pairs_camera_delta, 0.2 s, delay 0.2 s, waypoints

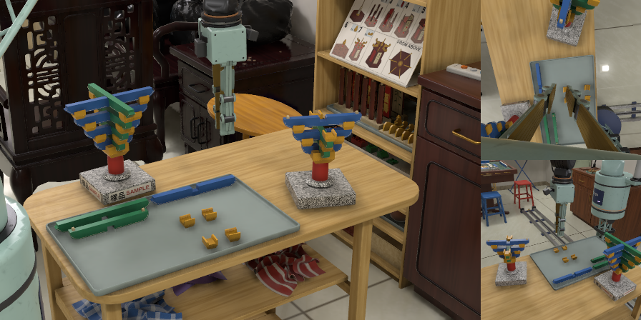R -37 -91 1780, 2 90 44, 29 41 -86, 28. Base. Camera 923, -1 -90 -43

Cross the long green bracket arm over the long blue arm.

position x=-46 y=+21 z=-6 rotation rx=-0.6 ry=+0.8 rz=+1.3 | base forward=+0 left=+0 turn_left=+0.0
